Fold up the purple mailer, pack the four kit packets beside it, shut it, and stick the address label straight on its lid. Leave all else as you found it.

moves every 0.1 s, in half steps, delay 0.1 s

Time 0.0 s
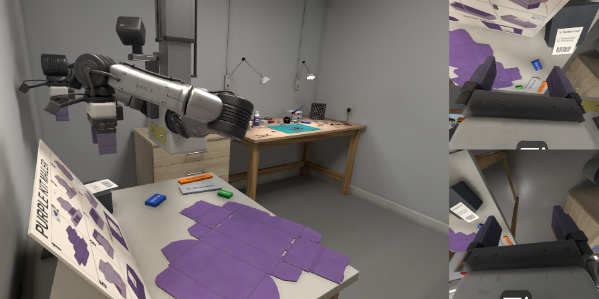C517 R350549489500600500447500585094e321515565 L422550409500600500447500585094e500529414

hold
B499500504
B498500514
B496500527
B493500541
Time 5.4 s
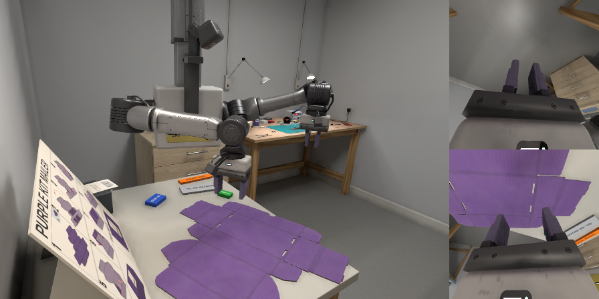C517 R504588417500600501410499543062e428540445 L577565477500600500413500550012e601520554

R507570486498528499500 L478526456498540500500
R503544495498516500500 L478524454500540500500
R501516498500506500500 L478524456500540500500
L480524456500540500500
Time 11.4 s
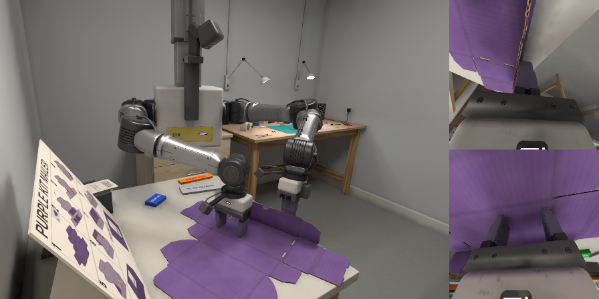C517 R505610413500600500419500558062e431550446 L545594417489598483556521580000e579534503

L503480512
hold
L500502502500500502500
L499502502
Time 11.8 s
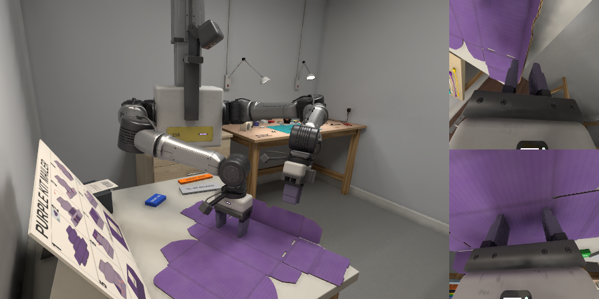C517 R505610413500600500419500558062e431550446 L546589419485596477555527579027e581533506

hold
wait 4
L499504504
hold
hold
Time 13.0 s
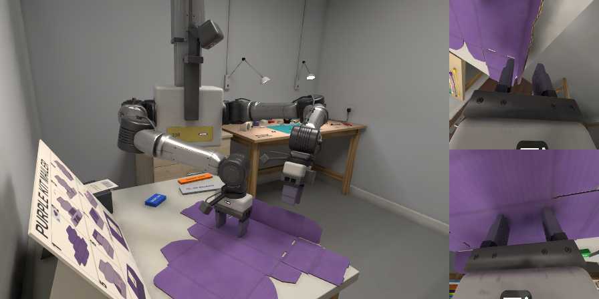C517 R504607415500600500418500558062e428547445 L546592419482595475555530578036e583536506

R441422536500494500500 L489556480
R427432546500494500500e408444487 L487556481e482524478
R423438553500494500500 L489548488
R423440553 L497528495
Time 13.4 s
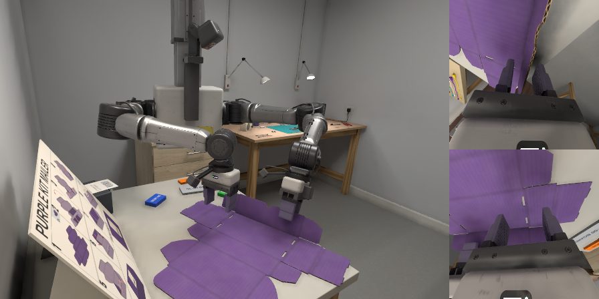C517 R492591422500600499416501554062e410536442 L544603415480594473556534576036e580542503

R422440551502496501500 L500510498
R422440551502494501500
R424444549
R425460538500496500500
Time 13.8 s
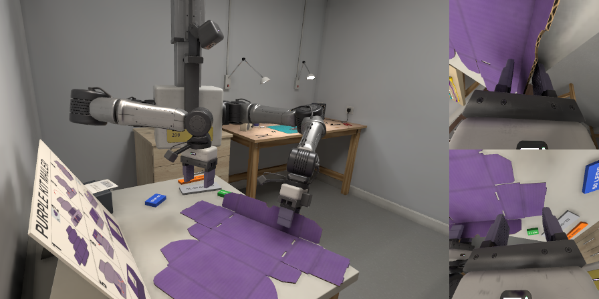C517 R478580432500600500414500552062e396530443 L544605415480594473556534576036e580543502

R430480524 L500500500500500500464
R444504506502498501500
R463520493
R483520490
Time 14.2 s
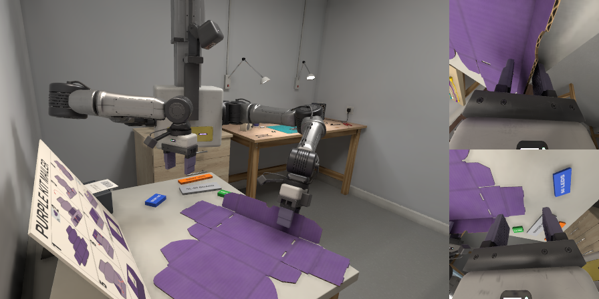C517 R463576437500600500413500550062e381529445 L544605415480594473555534576031e580543502

hold
hold
hold
hold
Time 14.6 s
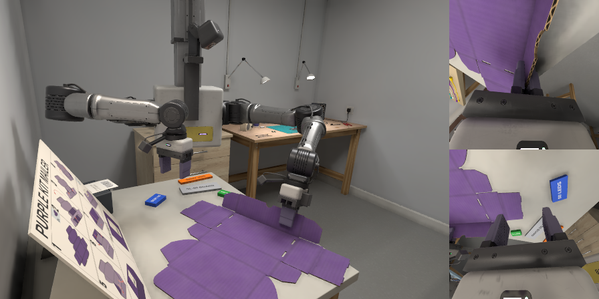C517 R461578436500600500413500550062e380530445 L544605415480594472555534576003e580543502

hold
R502502501 L505502503 B500500499
R509502502500498500500 L510502506500498500500 B500499497
R517500504500496500500 L519502512502496500500 B500498493
R524500504500496500500e522494496 L527502518502496500500 B501496490
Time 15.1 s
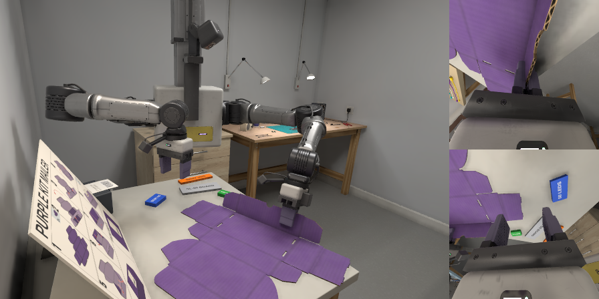C517 R462578436500600500413500549062e380530446 L544605415480594472555534576002e580543503

R531500507500496500500e528488497 L535502522500494500500 B502495487
R537500507500494500500e536494495 L540502527500494500500 B502495484
R542500510500492500500 L547502531500492500500 B501494481
R547500513500492500500 L553502536500492500500 B502493479
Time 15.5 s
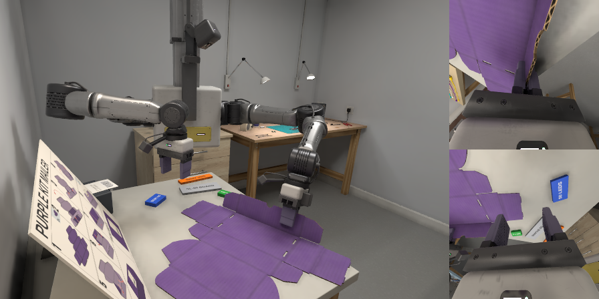C517 R462578436500600500413500550062e381528447 L544605415480594472555534576002e582542502

R547500515500492500500 L553502538500492500500e533492541 B503493478
R551500512500490500500 L555502537502492500500 B503493477
R551500512500490498500 L556502539502490500500 B502493477
R549502514500492500500 L556502539500490500500 B502493478
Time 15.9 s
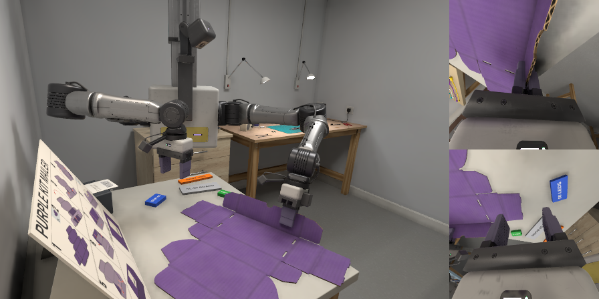C517 R461578436500600500413500550062e380528448 L544605414480594473555534576002e583541501

R547500513500492500500 L553502538500492500500 B503493479
R544500511500492500500 L550502535500494500500 B503494480
R539498508500494500500 L543502530500494500500 B503494482
R532500510500494500500 L536502526502494500500 B502495485
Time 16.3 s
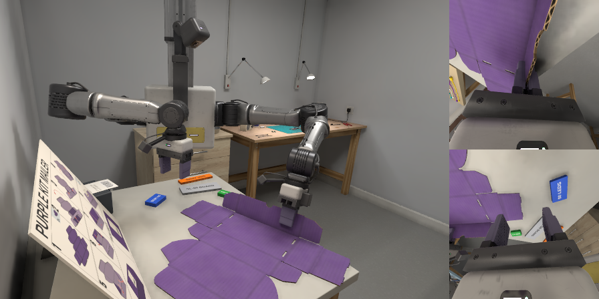C517 R461578436500600500413500550062e380528449 L544605414480594472556534576002e584542500

R527500508 L528502520502494500500 B502496488
R518500506500496500500 L520502513e511496518 B501498491
R511500501 L515502509e504494507 B501499495
R505502503e504496501
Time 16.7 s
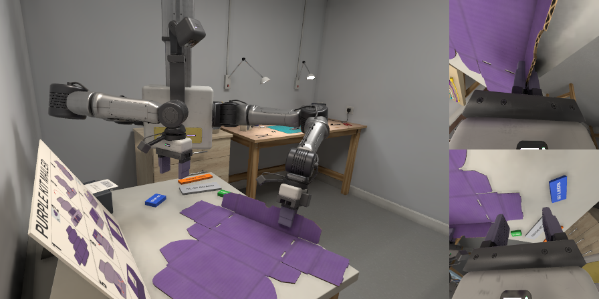C517 R461578436500600500413500550062e380529450 L543605414480594473556534576002e584541500

hold
R500498500
hold
hold
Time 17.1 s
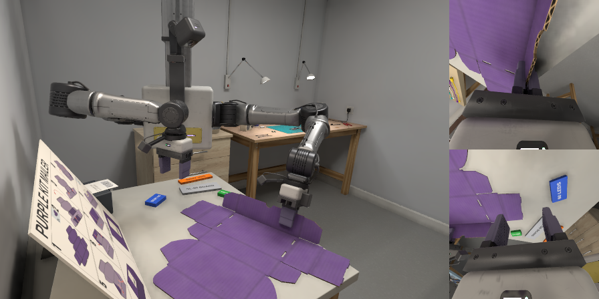C517 R461578436500600500413500550062e381528450 L544605414480594473556534576002e584541500

hold
R500500502 L486500524500496500500
R502500501 L474500550500492500500
L466500562500490500500
L466500562500492500500
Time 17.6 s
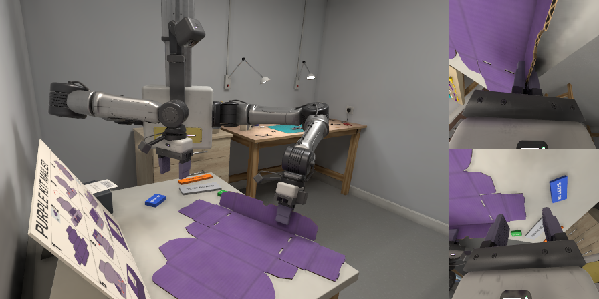C517 R461578436500600500413500550062e381528450 L540605421481594472553534578002e586540505

L466500560500492500500
L469500556500492500500e513494526
L480500536
hold
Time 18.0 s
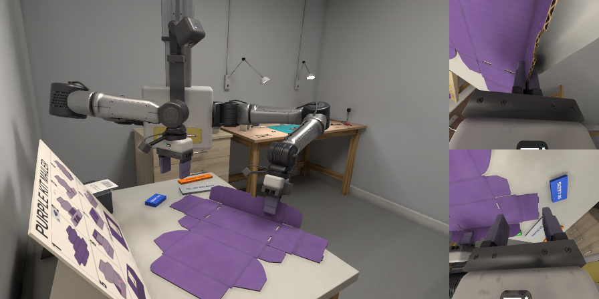C517 R461578436500600500413500550062e381528450 L534605433483594470548534581002e589540510

L500500500502500500500
hold
hold
hold
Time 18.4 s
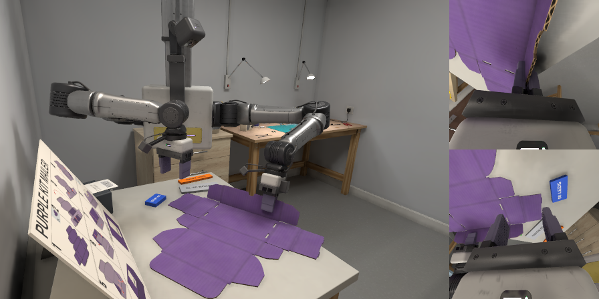C517 R461578436500600500413500550062e381528450 L533605433483594471548534581002e589540509

hold
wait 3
R535514493 L500498498500500500521
R570526484 L500492502
R588532481 L509458512
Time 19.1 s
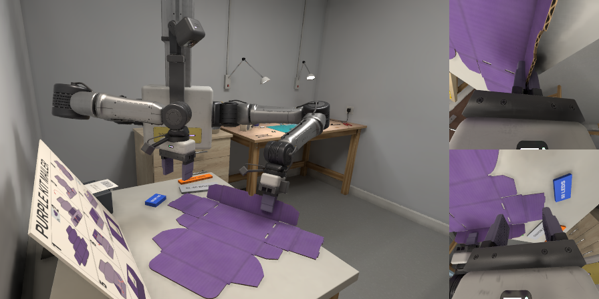C517 R468580434500600501413499550062e388530449 L533604433483594471548534581002e589540509

R586532482 L518426522500498502495
R586534482 L524426523503490503500
R586536482 L529446515505482505500
R576544482498502499500 L533468506506472509500
